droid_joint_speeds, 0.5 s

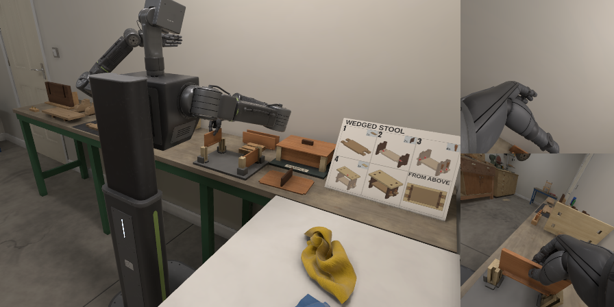R joints 70 30 -81 98 105 -60 -20, 418 31 137, -33 8 -94, 9 99 5, 3, tips 12 31 104, 17 46 105, 3 47 105, -8 34 55, -18 33 50. L joints 35 81 12 126 92 -49 105, 436 252 563, 38 -92 -9, -92 -39 1, 81, tips 13 10 103, 18 -89 104, 3 -89 105, -11 -90 102, -24 -88 86. Torso joints 723. Base. Camera -702 -812 617, 77 51 -39, 55 -83 0

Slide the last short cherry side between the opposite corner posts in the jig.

[-0.05, -0.01, -0.02, -0.02, -0.03, 0.03, -0.04, 1.00, 0.007, 0.028, -0.017, 0.001, -0.011, -0.007, 0.004, -0.013, -0.009, 0.000, 0.000, -0.003, 0.000, 0.000, 0.000, 0.00, 0.00, 0.00, 0.00, 0.00, 0.00, 0.00, 0.00, 0.000, 0.000, 0.000, 0.000, 0.000, 0.000, 0.000, 0.000, 0.000, 0.000, 0.000, 0.000, 0.000, 0.000, 0.000, 0.000, 0.000, 0.000, 0.000]
